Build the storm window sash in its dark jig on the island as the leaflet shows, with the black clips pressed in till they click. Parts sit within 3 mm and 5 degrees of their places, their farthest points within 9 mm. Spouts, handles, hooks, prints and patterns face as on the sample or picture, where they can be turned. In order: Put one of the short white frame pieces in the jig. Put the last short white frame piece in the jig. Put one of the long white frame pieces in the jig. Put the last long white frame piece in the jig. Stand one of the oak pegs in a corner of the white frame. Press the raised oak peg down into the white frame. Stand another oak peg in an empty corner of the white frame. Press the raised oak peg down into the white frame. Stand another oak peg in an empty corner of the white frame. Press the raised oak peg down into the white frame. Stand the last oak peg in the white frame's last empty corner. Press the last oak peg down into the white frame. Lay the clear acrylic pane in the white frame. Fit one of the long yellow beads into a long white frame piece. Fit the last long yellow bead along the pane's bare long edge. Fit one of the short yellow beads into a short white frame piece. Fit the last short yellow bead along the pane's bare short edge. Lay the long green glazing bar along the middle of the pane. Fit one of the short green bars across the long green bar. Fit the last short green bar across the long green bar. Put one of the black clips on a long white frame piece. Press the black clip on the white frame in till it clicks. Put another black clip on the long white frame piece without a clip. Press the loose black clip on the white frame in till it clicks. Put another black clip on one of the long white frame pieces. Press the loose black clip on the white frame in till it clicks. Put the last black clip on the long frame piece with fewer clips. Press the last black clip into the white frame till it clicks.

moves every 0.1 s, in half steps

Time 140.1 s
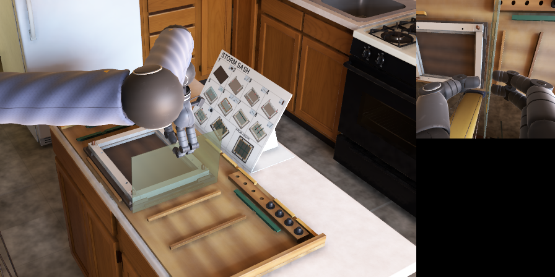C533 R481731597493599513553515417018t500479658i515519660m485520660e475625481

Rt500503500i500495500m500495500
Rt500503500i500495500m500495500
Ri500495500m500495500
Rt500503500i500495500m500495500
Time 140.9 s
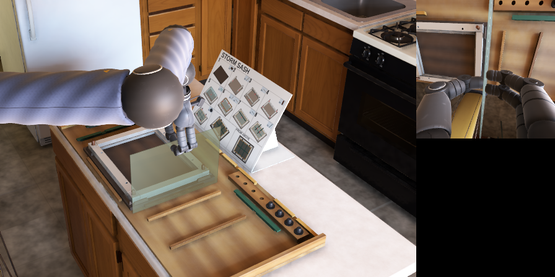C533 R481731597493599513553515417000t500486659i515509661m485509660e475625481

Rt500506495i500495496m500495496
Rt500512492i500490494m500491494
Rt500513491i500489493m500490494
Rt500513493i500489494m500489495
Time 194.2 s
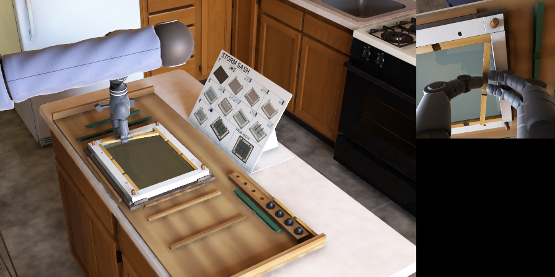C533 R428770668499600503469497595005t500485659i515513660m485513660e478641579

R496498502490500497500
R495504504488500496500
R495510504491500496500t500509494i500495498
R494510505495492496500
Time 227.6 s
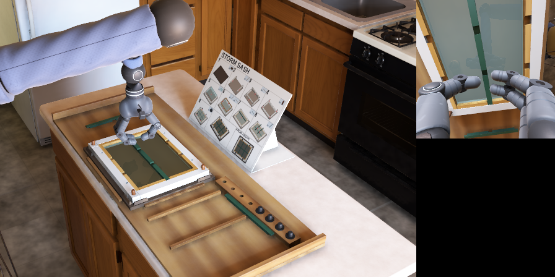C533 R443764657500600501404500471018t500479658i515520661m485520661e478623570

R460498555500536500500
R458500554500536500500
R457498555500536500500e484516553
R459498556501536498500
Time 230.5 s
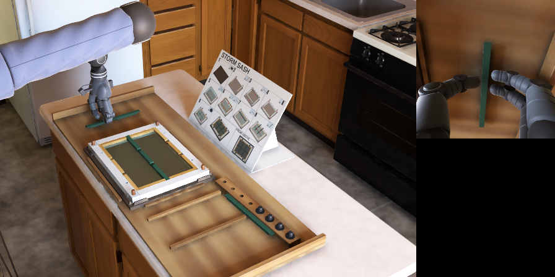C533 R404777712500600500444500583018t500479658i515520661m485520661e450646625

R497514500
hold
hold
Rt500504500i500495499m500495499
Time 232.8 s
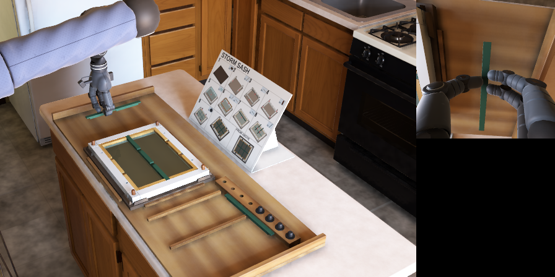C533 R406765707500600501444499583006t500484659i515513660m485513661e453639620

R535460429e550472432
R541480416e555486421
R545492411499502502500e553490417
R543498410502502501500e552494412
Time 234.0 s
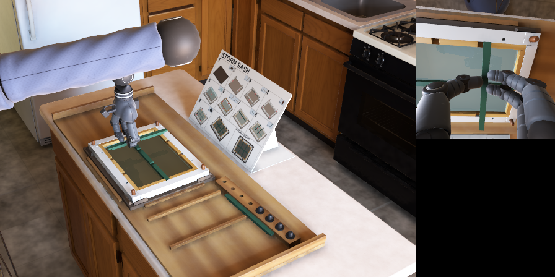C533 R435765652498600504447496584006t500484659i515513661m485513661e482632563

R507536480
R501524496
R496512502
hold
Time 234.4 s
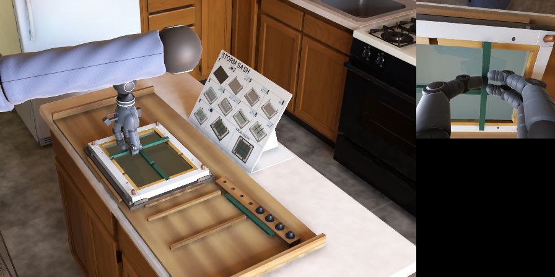C533 R436770650498600503447496585006t500484659i515513661m485513661e483637562

hold
hold
hold
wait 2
R496500499
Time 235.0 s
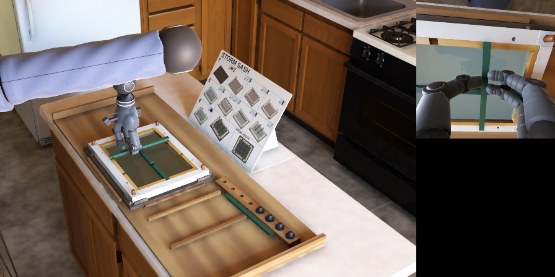C533 R436770650498600503447496585006t500484659i515513661m485513661e483637562

R496502499
R497502500
hold
hold
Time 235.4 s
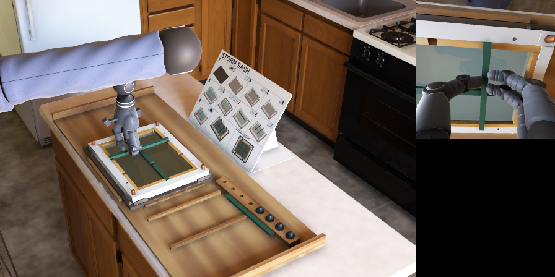C533 R436771650498600503447496585006t500484659i515513661m485513661e483638562

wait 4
R497502500
R497506500
R497510500
R497512500
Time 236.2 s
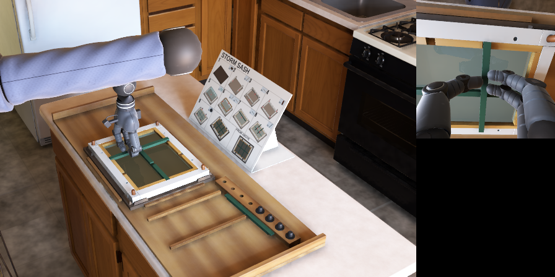C533 R436772650499600503447496585006t500484659i515512661m485513660e483639562

R497514500
R497516498
R497514498
R497514498
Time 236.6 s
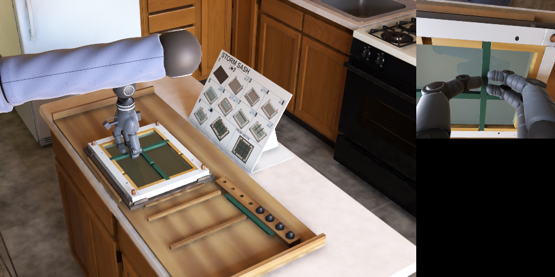C533 R436773650499600504447496584007t500483658i515512660m485512660e483640562

R497512498
R497506498
R497502498e499498502
R497500498
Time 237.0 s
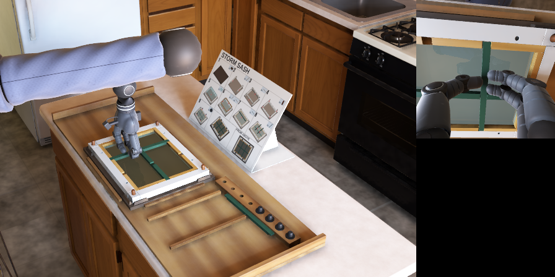C533 R436773650499600503447496584007t500483658i515512660m485512660e483639563

R497498498
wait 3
R497500500
hold
hold
Rt500504498i500497498m500497498
Rt500500499i500499500m500499500
Rt500498500i500502500m500502500
Rt500497500i500503500m500503500
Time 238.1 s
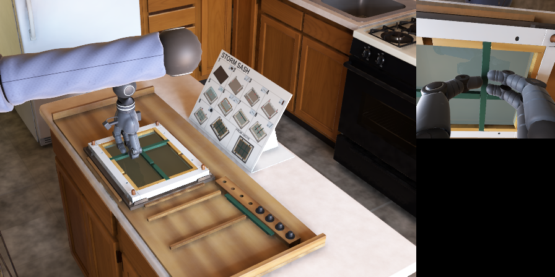C533 R436773650498600503447496585007t500483659i515512660m485512660e483639563

Rt500496500i500505500m500505500
Rt500496500i500506500m500506500
Rt500498500
hold
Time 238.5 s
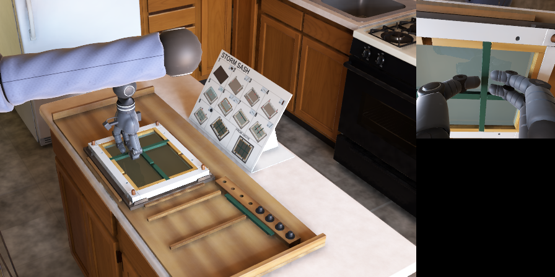C533 R436774650498600503447496585017t500478658i515519660m485518660e483639563

hold
Rt500501500
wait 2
R497486500
R498474499501498498500
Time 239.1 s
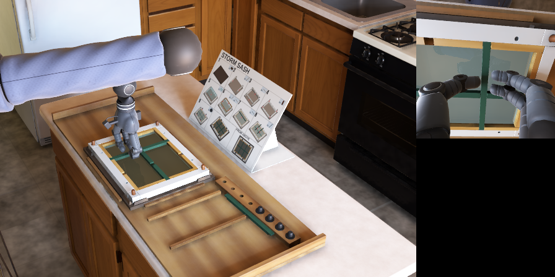C533 R436772650498600504447496584018t500479659i515520660m485519660e483638562

R508456493501494498500
R521444485500490500500t500496500i500504500m500504500
R544454473498480499500t500487500i500512500m500512500e504462454
R567472460498470499500t500483504i500520508m500520508e506470438
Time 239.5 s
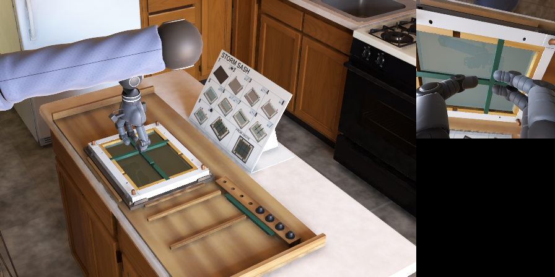C533 R444762645499600503436497577033t500471659i515527661m485527661e483631555

R576486454500466497500t500482514i500519516m500519516e508482429
R578496451500466497500t500484516m500512513e504492436
R579498453498466496500i500507508m500508508e504490441
R579498453498464496500t500496505i500505504m500505504e503492442
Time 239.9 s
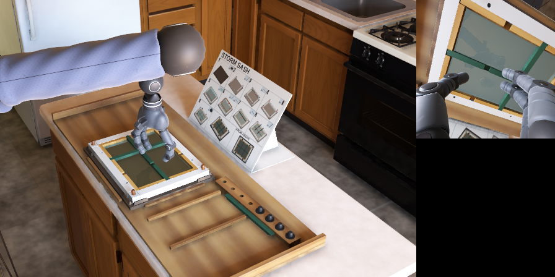C533 R463762635500600503418498557070t500452675i515545677m485545676e485627540

R577496452500464497500i500504502e500490443
R575498451500466497500e500496443
R577496452498466496500t500499500e499496447
R578496451498464496500e497494453
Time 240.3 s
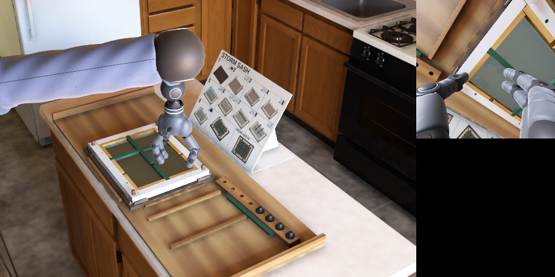C533 R481762624501600503406500533073t500452677i515547678m485548678e484625527

R579496453498464496500e498500452
R577496452500466497500e500522446
R577498452500466497500e500526446
R577498452498466496500
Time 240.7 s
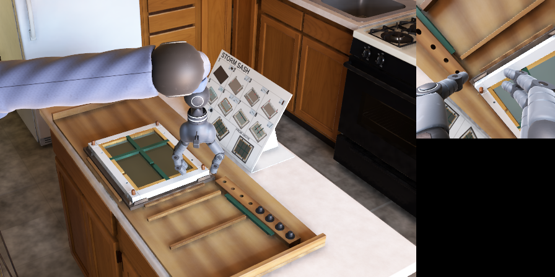C533 R499762613502600503400502506073t500451677i515547678m485547678e484627515

R577496452498464496500
R577496455500464497500e498524459
R577498452501466496500e498530459
R577498450499466494500
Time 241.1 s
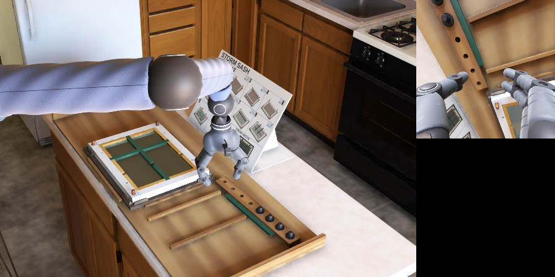C533 R517762602503600503402504479073t500451677i515547678m485547678e483630506

R577496452498464496500
R579496453500464497500e499524477
R577496452500466497500e499526474
R574500453499466494500
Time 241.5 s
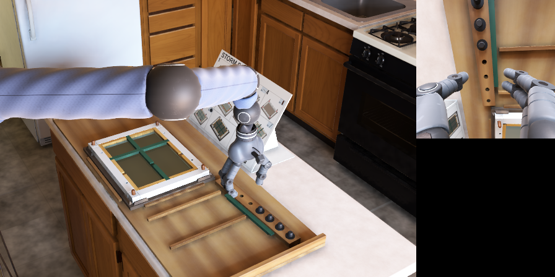C533 R533762592504600504410505456073t500451677i515547678m485547678e483632501

R560516462499472494500
R542530474500480497500
R521530488
R505522496500498497500
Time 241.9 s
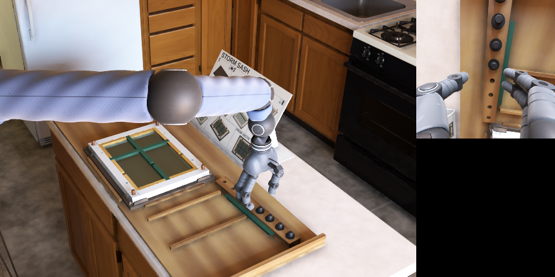C533 R544768586505600505419506442073t500451677i515547678m485547678e483635501

hold
R496500499
hold
R497498500500500500500
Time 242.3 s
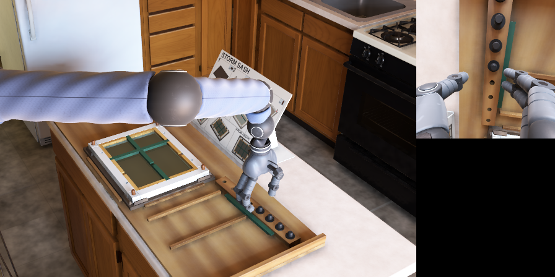C533 R544769586506600504419507442073t500451677i515547678m485547678e483636501

hold
hold
hold
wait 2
R496502502
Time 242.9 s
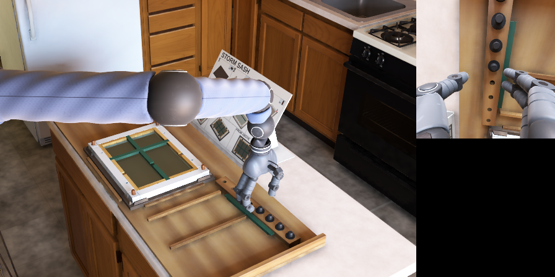C533 R544769586505600504419507442073t500451677i515547678m485547678e483636501

R496508502
R497512500
R497510500e504524505
R499504502e503528502
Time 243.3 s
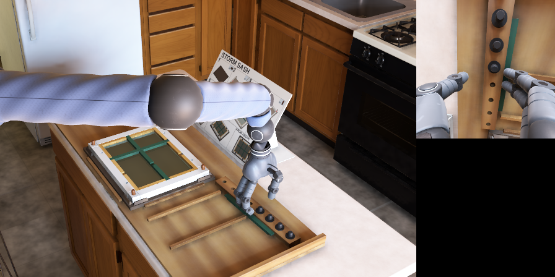C533 R544772586505600504419507442073t500451677i515547678m485547678e484639501

R502498504e502520504
R505496506e503512512
R512496511e506514519
R518496516i500499500e507512528
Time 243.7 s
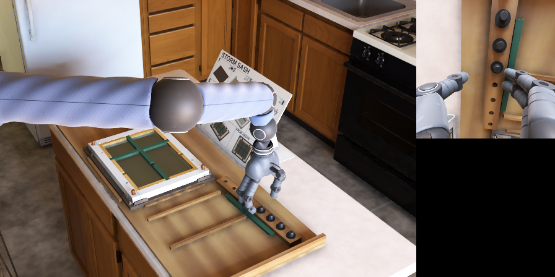C533 R546772587505600504419507442075t500451677i515549678m485549678e484641502

R520500517e507506535
R522502521i500497500m500497500e507510535
R523502519i500496500m500496500
R524502518i500495500
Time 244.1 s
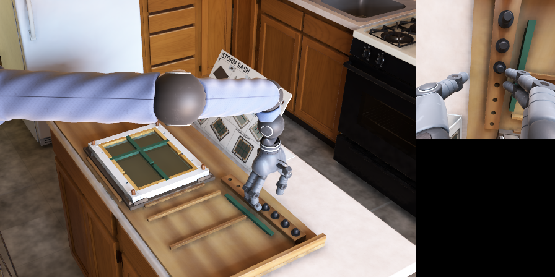C533 R552772591504600504419505442076t500451677i515551678m485550678e485641509

R521502518m500495500
R518500516i500494500m500494500
R515500513
R509500509i500494500
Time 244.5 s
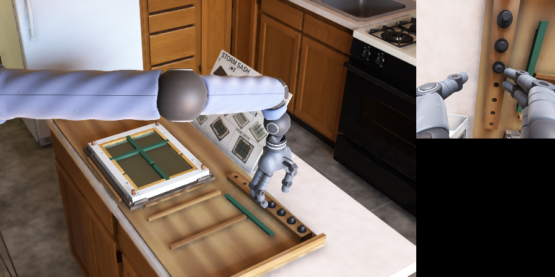C533 R556772594504600504419505442074t500451677i515549678m485549678e486642515

Rm500495500
hold
Ri500495500
hold
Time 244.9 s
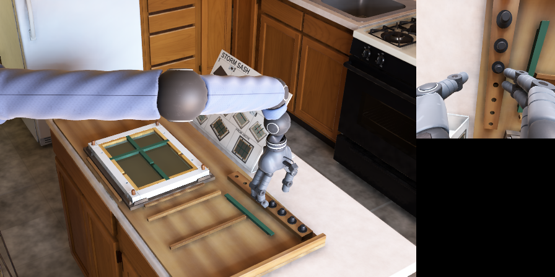C533 R556772595504600504419506442074t500451677i515548678m485548678e486642515

R499492502
R496480502
R485462497m500499500
R469450492500498500500t500504495i500496494m500497494
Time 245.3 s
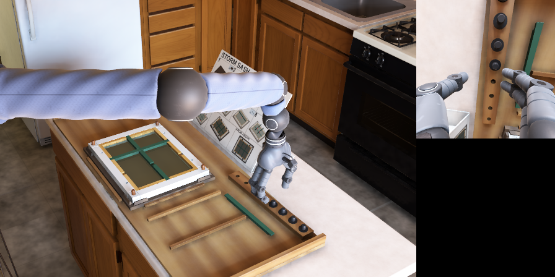C533 R555767594505600504419507442069t500452677i515543678m485544678e486640512

R440458483498498503500t500509489i500490482m500490482
R418478477496500505500t500512483m500490483e491486459
R408494473496500505500t500511487i500492489m500491489e491492459
R410506474495500506500t500507493i500491497m500491497
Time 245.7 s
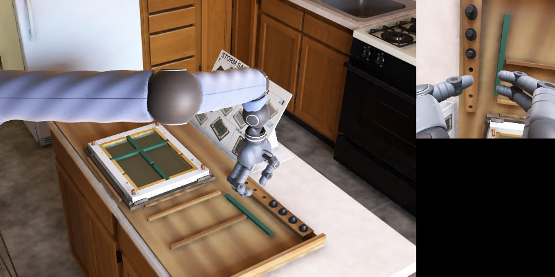C533 R537763589503600502419504441043t500466660i515531660m485531660e483636501

R431524482t500504497i500488499m500488499
R457540488496500505500t500503499i500490500m500489500
R476536495t500505500i500495500m500495500
R490522500t500508501i500497500m500497500
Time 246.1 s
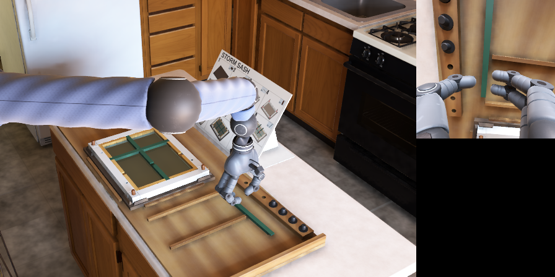C533 R529770587501600500419501442028t500470658i515521660m485521660e483639498

R497508500t500505500
R497500500t500504500
Rt500504500
Rt500501499i500498499m500498499
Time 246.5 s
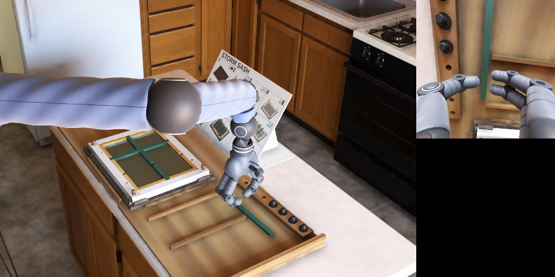C533 R529771586500600500419500442020t500477659i515520660m485520660e483640499

Rt500502500i500500501m500500501
Rt500502499i500498499m500498499
Rt500502500i500501500m500501500
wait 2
R497504500
R497512500
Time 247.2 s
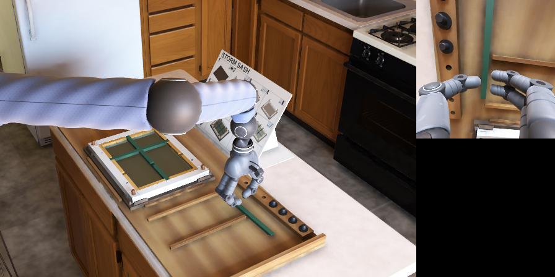C533 R529772587500600500419500442018t500479658i515520660m485520660e483640499

R497524500
R499530502503502500500
R499524502
R498514499
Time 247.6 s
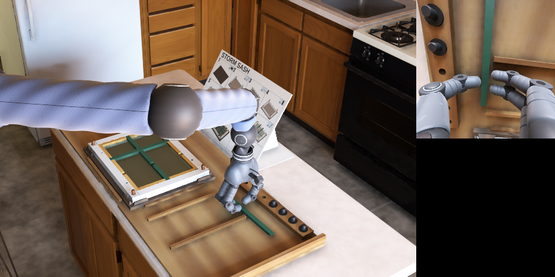C533 R530779587500600501418501442018t500479658i515520660m485520660e483644499

R497504500
hold
hold
Rt500504500i500495500m500495500
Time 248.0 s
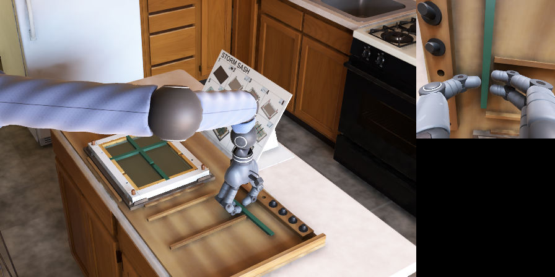C533 R530779587500600502418501442017t500479658i515520660m485520660e484644499

hold
Rt500504500
Rt500503500i500495500m500495500
Rt500503500i500495500m500495500
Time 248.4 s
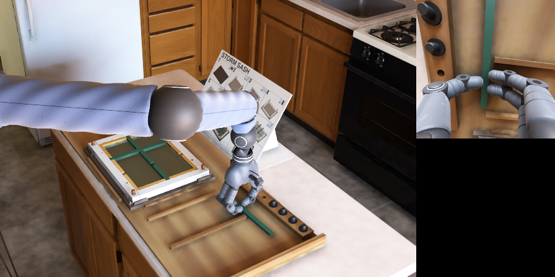C533 R530779587500600502418501442008t500484658i515514660m485514660e484644499

Rt500498500i500500501m500500501
Rt500501499i500499499m500499499
Rt500502498
Rt500503499i500497499m500497499
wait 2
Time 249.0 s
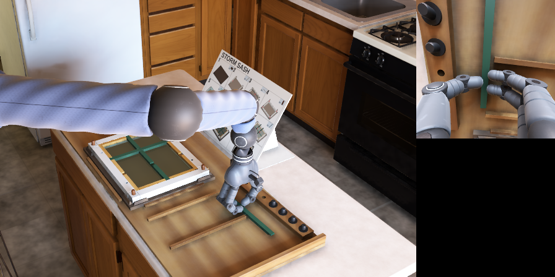C533 R530779587500600502418501442007t500484658i515513660m485513660e484644499

R497486500
R496472502498498499500i500498499
R492450504498496499500t500504498i500497499e499476502
R484432508500492500500e497466498
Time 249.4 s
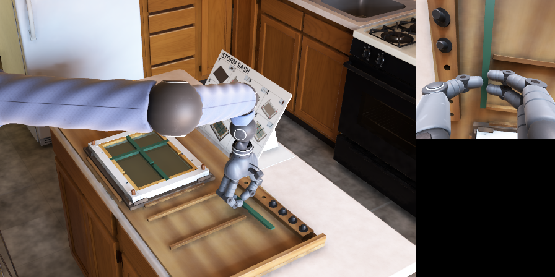C533 R529772587501600501420501440007t500484659i515513660m485513660e483641499

R464430516500484500500t500505497i500496498m500496498e495464496
R447440525499474502500e498472503
R436462533497466500500t500506497m500495498e501480513
R434482536497464500500
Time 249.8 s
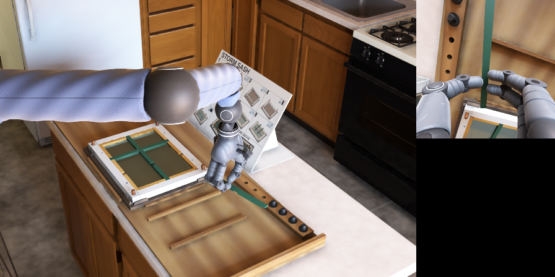C533 R517761593501600501434501425006t500484659i515513660m485513660e482633498

R431494536499464502500t500507496i500494497m500494497
R431496536499464502500
R430498535499464502500t500509496
R431496536499464502500e506492526
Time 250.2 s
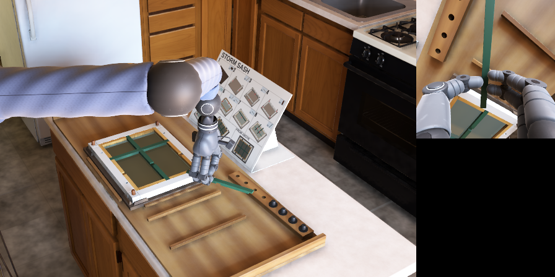C533 R504761600501600500455500411006t500484659i515513660m485513660e483632503

R431496536500462500500e505490531
R431498536500464500500e504490535
R430498535499464502500e504496538
R431496536499464502500
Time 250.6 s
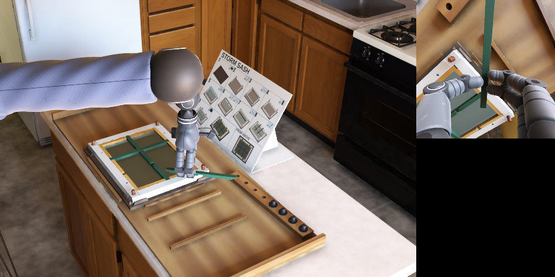C533 R487761609501600499485499401006t500484660i515513661m485513660e484629511

R431496536500464500500
R432496535500464500500
R430496535499464502500
R431498536499464502500e502494551
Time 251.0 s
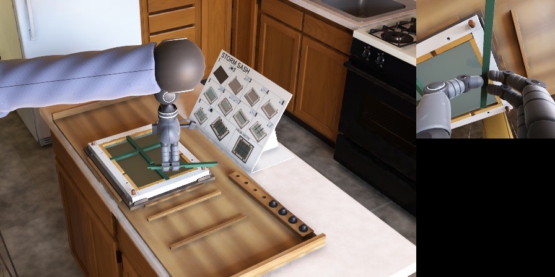C533 R472761617501600499514499401006t500484660i515513661m485513660e485628521

R431498536499464502500e501492553
R431496536500464500500e501496550
R430498535500464500500e499498552
R434502533499464502500
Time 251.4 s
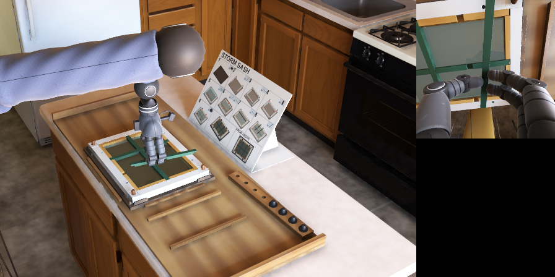C533 R457762624502600498541498409006t500484660i515513661m485513660e485625534

R444518529499470502500
R456534523500478500500t500509494
R473536513500488500500
R489526505
